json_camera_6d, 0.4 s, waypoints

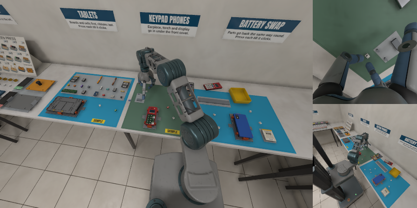R -73 -130 901, 1 60 80, -99 -10 8, 14, tips 0 -17 157, 124 0 138, 0 16 158, -124 0 138. Base. Camera 692, 0 -59 -81
{"arm": {"position": [-0.073, -0.130, 0.901], "rotation": [-0.125, 0.796, -0.593, -0.992, -0.097, 0.079], "gripper": 0.014, "thumb": [0.000, -0.017, 0.157], "index": [0.124, 0.000, 0.138], "middle": [0.000, 0.016, 0.158], "ring": [-0.124, 0.000, 0.138]}, "base": [0.000, 0.000, 0.000]}

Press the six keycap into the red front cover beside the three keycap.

{"arm": {"position": [-0.075, -0.126, 0.904], "rotation": [-0.125, 0.801, -0.586, -0.992, -0.098, 0.076], "gripper": 0.014, "thumb": [0.000, -0.017, 0.157], "index": [0.124, 0.000, 0.138], "middle": [0.000, 0.016, 0.158], "ring": [-0.124, 0.000, 0.138]}, "base": [0.000, 0.000, 0.000]}
